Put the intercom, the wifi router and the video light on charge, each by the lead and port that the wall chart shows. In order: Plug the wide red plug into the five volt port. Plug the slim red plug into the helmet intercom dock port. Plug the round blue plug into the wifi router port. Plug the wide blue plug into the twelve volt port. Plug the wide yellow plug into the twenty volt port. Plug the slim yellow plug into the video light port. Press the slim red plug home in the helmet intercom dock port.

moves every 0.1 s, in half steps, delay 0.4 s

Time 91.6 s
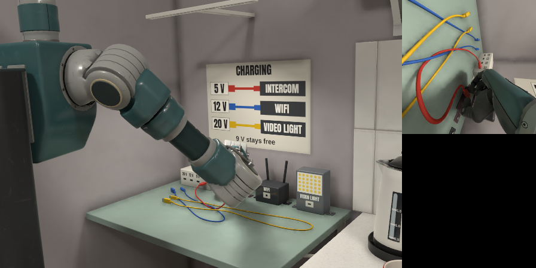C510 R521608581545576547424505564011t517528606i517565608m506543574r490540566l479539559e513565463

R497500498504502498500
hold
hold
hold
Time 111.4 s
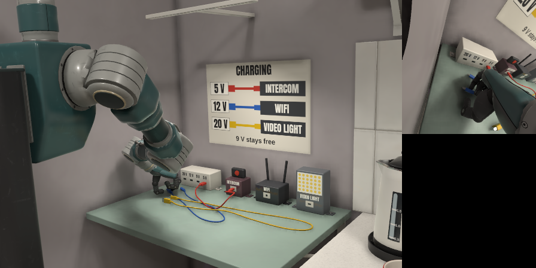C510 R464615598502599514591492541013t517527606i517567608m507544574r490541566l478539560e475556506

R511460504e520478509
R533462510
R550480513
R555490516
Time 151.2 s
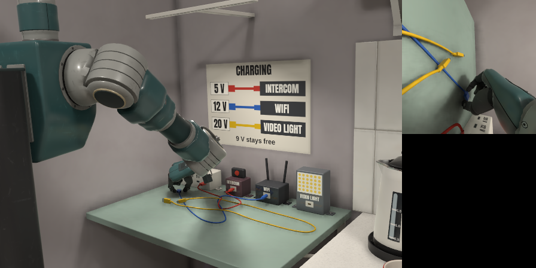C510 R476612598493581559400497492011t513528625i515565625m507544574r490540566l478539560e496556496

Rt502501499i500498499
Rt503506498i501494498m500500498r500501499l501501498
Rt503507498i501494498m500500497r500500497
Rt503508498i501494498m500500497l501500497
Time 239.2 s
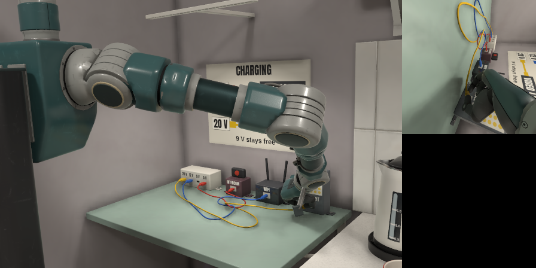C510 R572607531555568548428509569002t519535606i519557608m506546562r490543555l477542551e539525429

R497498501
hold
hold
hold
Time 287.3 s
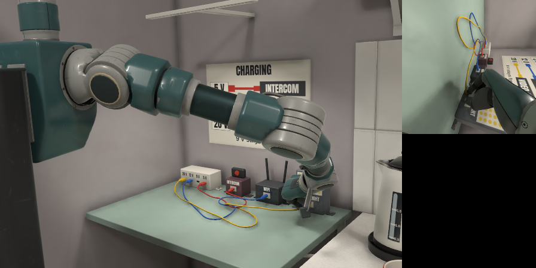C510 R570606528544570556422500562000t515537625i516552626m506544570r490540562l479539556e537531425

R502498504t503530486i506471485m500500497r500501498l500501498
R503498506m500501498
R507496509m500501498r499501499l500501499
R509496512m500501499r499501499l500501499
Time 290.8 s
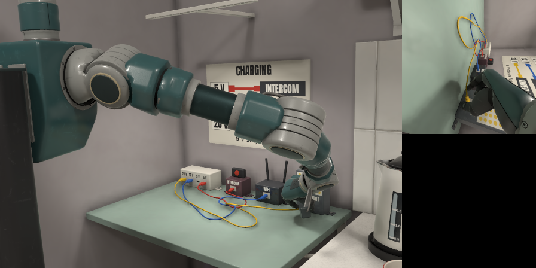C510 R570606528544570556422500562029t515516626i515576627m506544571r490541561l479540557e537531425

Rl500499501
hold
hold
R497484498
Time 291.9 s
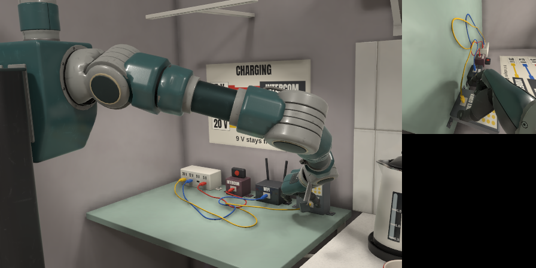C510 R569601528544570556422500562050t515503624i515591625m506544574r490540566l479539559e538527423

R413458467498516499500
R427466474498512499500
R437470477500510500500
R443470478500510500500
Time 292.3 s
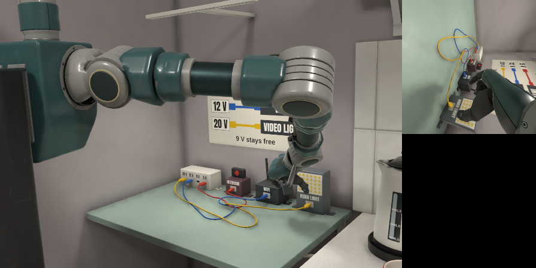C510 R557587520547570554425500566050t515503624i515591625m506544574r490540566l479539559e538507413

R446472482500510500500e488490472
R455478485500508500500
R467482490500506500500
R481490493
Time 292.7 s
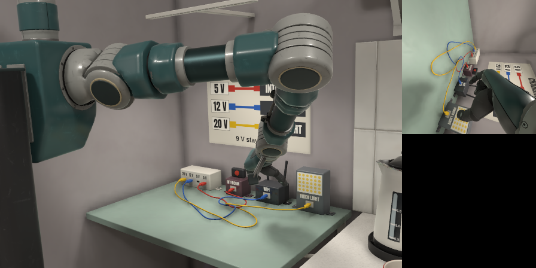C510 R542580514552570548431501573050t515503624i515591625m506544574r490540566l479539559e536498407

hold
R497500501
hold
hold
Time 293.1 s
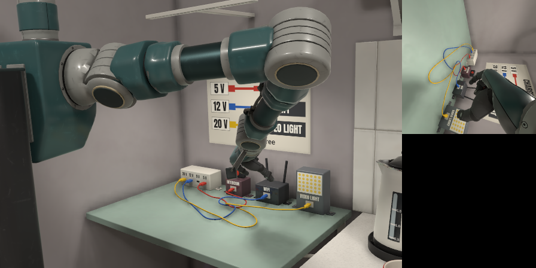C510 R533576510555570545436501577050t515503624i515591625m506544574r490540566l479539559e534497403

hold
R490506524500498500500t500504500i500495500
R483514553500496500500t500510500i500489500
R477520579499492502500t500512500i500487500
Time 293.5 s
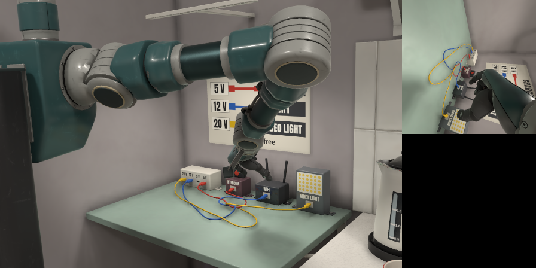C510 R532575510555570545436501577050t515503624i515591625m506544574r490540566l479539559e534496403

R473524593499490502500t500511500i500487500
R467526604500488500500t500510500i500488500
R463528610500488500500t500509500i500495500
R464528613500488500500t500504500
R465530611500488500500t500504499i500492499m500500499r500500499
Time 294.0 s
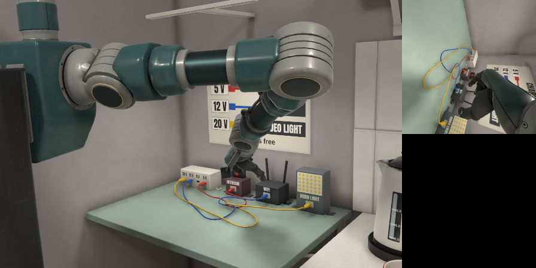C510 R530578519554571546434501575036t515511624i515580625m506544574r490540566l479539559e537503410

R469532605500488500500t500501500i500498500m499500500r499500500
R472534595500488500500t500504499i500497499r499500500
R477538582500488500500t501513497i502490497m500500498r500500498l500500498
R482540570502490501500t500500501i500501500m501500500r501500500l500500501
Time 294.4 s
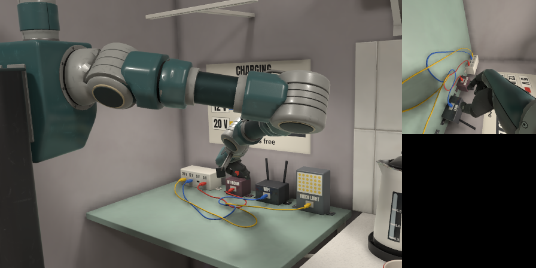C510 R524584541549571550428501570020t515522624i515571625m506544574r490540566l479539559e540521428

R486538559502492501500t500503500i500496500m500500499r500500499l500500499
R489532551502492501500t499494502i498507502m500500502r500500501l500500501
R488526540
R492518530501496498500i499505501m500500501
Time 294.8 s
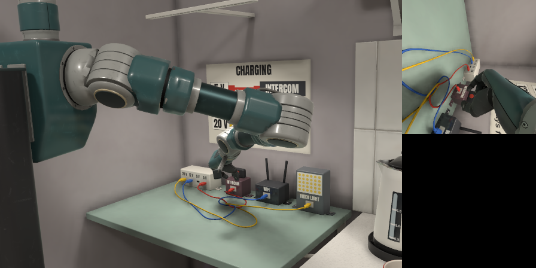C510 R519592561545572553423501563011t515528623i516564624m506544573r490540565l479539559e538531447

R494510515t500499500
hold
R495500497
hold
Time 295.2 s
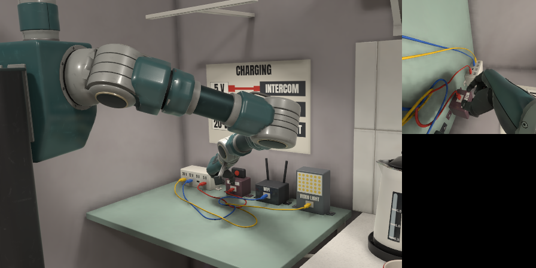C510 R517599573541572556420500559015t515526625i515567625m506544574r490540566l478539559e535534459

hold
R501510503
R506520506501500503500
R508526507
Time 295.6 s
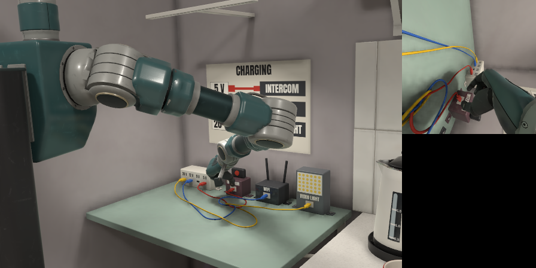C510 R517600575541571556419501559016t515525625i515569626m506544574r490540566l478539559e534534462

R506524506
R501520503
R497514501
hold
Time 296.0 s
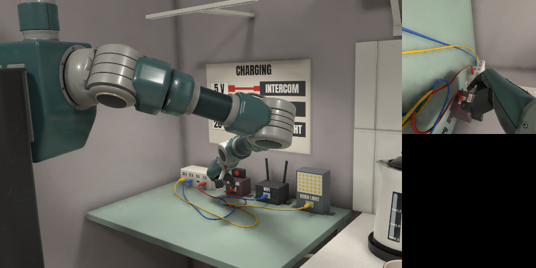C510 R518602575541572556419500559016t515525625i515569626m506544574r490540566l478539559e534534463

R497502498
hold
hold
hold
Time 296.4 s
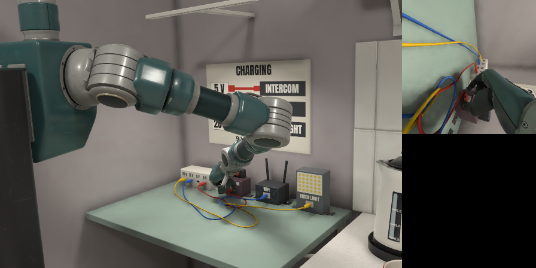C510 R519607577540572557419499559016t515525625i515569626m506544574r490540566l478539559e533534466

hold
hold
R491498495
hold
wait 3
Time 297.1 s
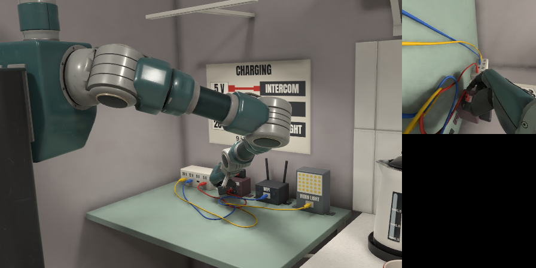C510 R519607577540572557419499559016t515525625i515569626m506544574r490540566l478539559e533534466

R496496500
R497496501
R497496501
hold
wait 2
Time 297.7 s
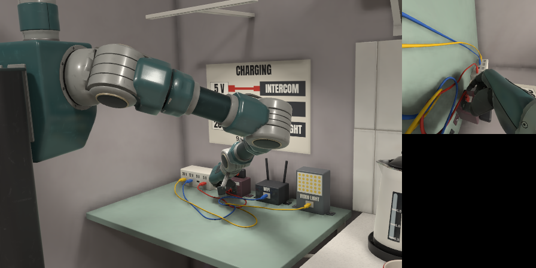C510 R519607576540572557419499559016t515525625i515569626m506544574r490540566l478539559e533534465

Rt500506500i500494500
hold
Rt500506500i500494500
Rt500505500i501494500
Rt500505500i501494500
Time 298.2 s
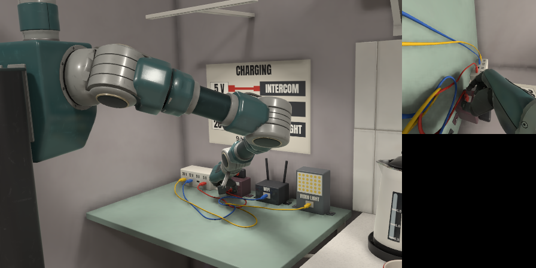C510 R519607577540572557419499559016t515525625i515569626m506544574r490540566l478539559e533534466

Rt500505500i501493500
Rt500501500i501494500
Rt500507497i501492497m500500499
Rt501515495i502486494m500500497r500500497l501500497
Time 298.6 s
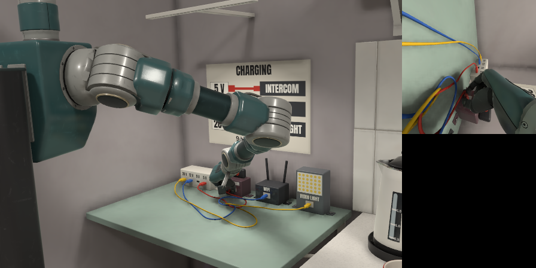C510 R519607577540572557419499559004t515533625i516560626m506544574r490540566l478539559e533534466

Rt502522491i503481491
Rt503521492m500500497r500500497
Rt503521492m500500497r500500497l501501498
Ri504481492m500500497l501501498
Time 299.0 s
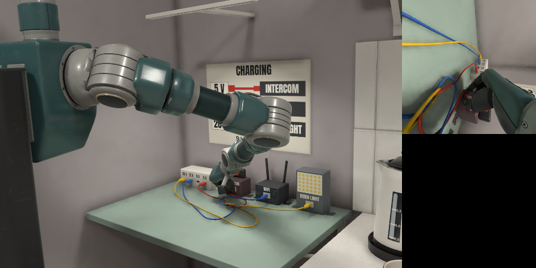C510 R519607577540572557419499559002t515534625i516557626m506544574r490540566l478539559e533534466

Rm500500497r500500497l500500498
Rm500500497r500500497l500500498
hold
R490500497500502500500t502527488i498473486m500500497r500501498l500501498
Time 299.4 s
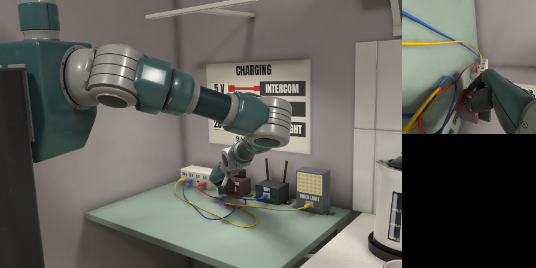C510 R519607577540572557419499559000t515535624i516557625m506544570r490540562l479540556e533534466

R493500500500504500500t504530486i498471484m500500497
R495498504500508500500t506528488i500473486r500501498l500501498
R498496508501510498500i503474487m500501498r500501499
R499498509501510498500t507531486i505472485l500501499
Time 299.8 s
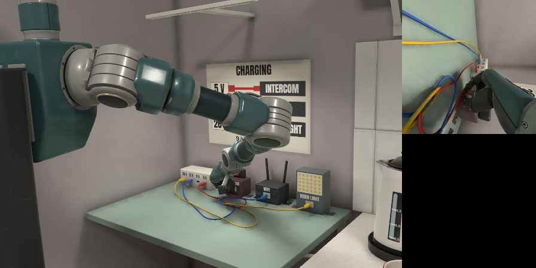C510 R519607577540572557419499559000t515535624i523556626m506544566r490540559l479540553e533534466

R504498509501510498500r499501499
R505496507501510498500
hold
hold
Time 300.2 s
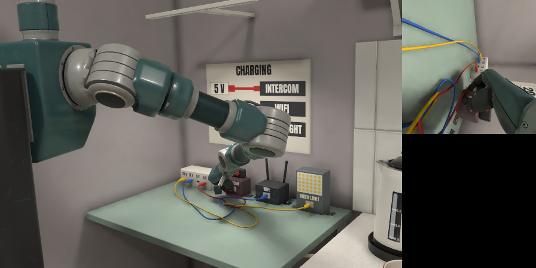C510 R519607577543572554422499563000t515535624i517556625m506545563r490541557l478541551e531539464

hold
R508498507t504532485i506471485r500501500
R511498509t504533484i506470484
R513498510
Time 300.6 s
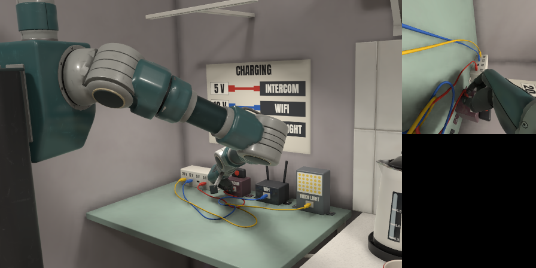C510 R519607578546572552425499567000t517535624i516556625m506545563r490542556l478542551e529543463

R513498510t502533484
R513498510
hold
hold
hold
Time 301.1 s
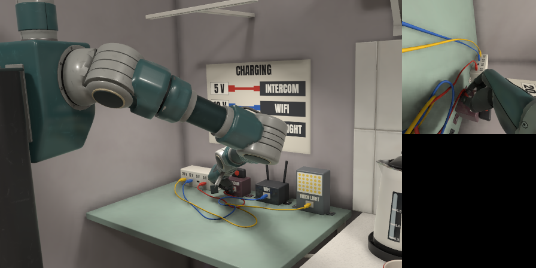C510 R519607578546572552425499566000t519536624i516556625m506545563r490543556l478542551e529543464

R511498509499498502500t500532485i506469483
R511496509496494502500
R513494510494492503500
R513494510494494503500
R515494511
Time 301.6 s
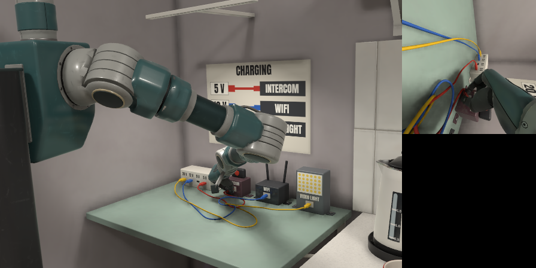C510 R519607579546572552425499566000t519536624i516556625m506545563r490543556l478542551e529542465

Rt498532485
hold
hold
hold
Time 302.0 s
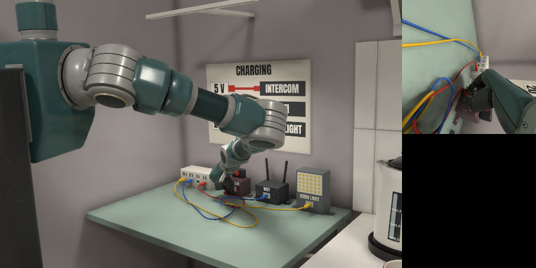C510 R520606579541575551422499563000t519536624i516556625m506545563r490543556l478542551e531534469

R500496500
R499496497
R496496495
R495496493
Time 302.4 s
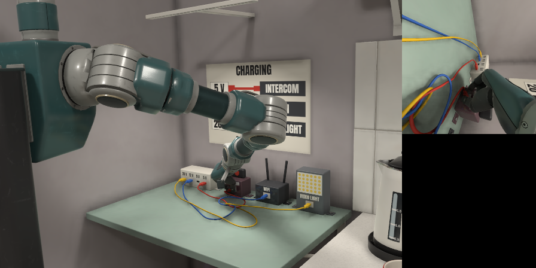C510 R521607580540576551422500563000t518536624i516556625m506545563r490543556l478542551e532533470

hold
hold
hold
Rt499517494i503483493
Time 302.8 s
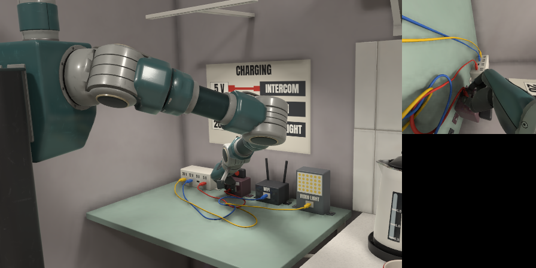C510 R521607579541576551422499563000t517536624i516556625m506545563r490543556l478542551e532534469

Rt501500500i500499500
Rt500499500i500501500
Rt500499500i500501500
Rt500498499i500501499
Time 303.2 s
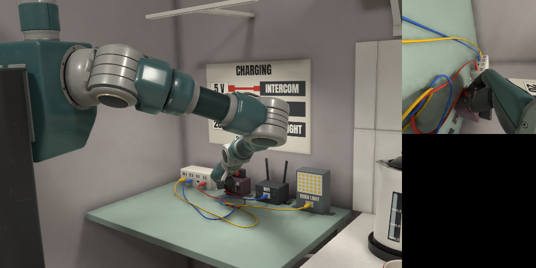C510 R521607579541576551422499563000t516536624i516556625m506545563r490543556l478542551e532534468

Rt500497499i500501499
Rt499492500i499508499m500499504r500499502l500499503
Rt499488500i499515499r500498506
Rt499485501i499517500m500499508r500500505l501498506
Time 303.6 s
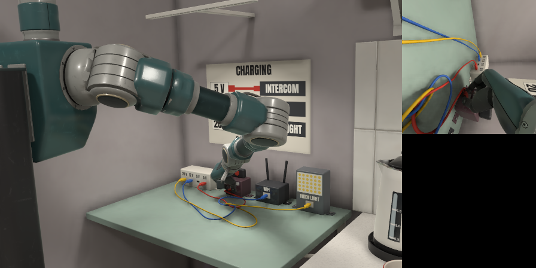C510 R521606579541576551422499563003t517534624i516560626m506545563r490543556l478542551e532534468

Rt499487500i500513500m500500505r500500503l500499503
Rm500500506r500500502l500500503
Ri500502500r500500502l500500502
Rt500499500m500500503r500500502
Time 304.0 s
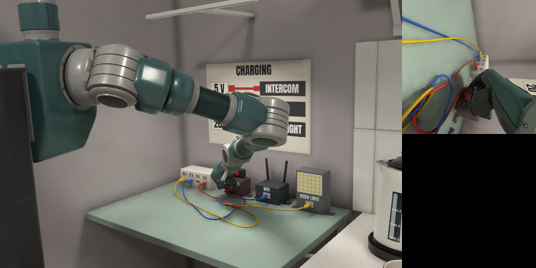C510 R521606579541576551422500563015t516526624i515568625m506544566r490541559l478541553e532534468

Rr500500502l501500501
Rl501500501
Rr500499501
Rr500499501l500499501
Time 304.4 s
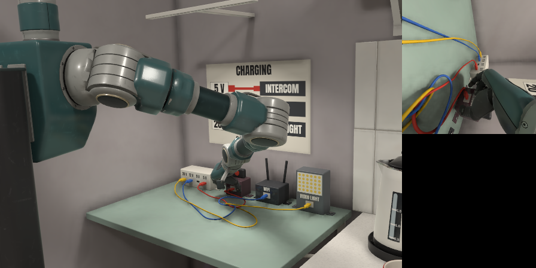C510 R521606579541576551422500563033t515513624i515581625m506543573r490541563l478540558e532534468

hold
R493488496
R489470491
R482450480
R468434467
R459426448500502500500
R450424427501506498500
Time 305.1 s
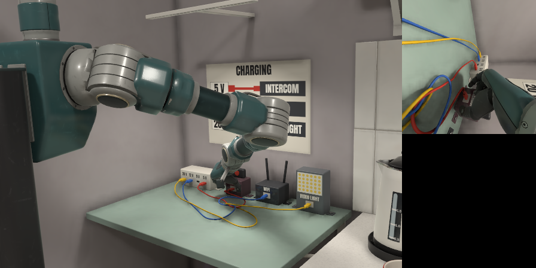C510 R520605579541576551422500563034t515513624i515580625m506544574r490540566l478539560e532534468

R448432411502510497500
R448440402505512496500
R452450404505514496500
R457456412503514495500
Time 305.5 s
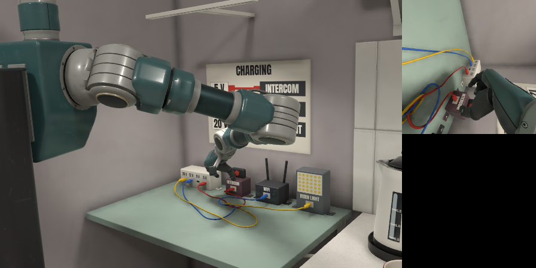C510 R514592571541576551423500564034t515513624i515580625m506544574r490540566l478539560e535532460

R460462426503512495500
R466468436502510497500
R473474447502508497500
R479480457501506498500
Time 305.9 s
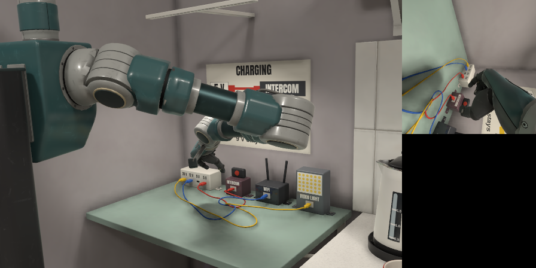C510 R505580552548573549429500570034t515513624i515580625m506544574r490540566l478539560e538531444

R484486472501504498500
hold
R495498497
hold
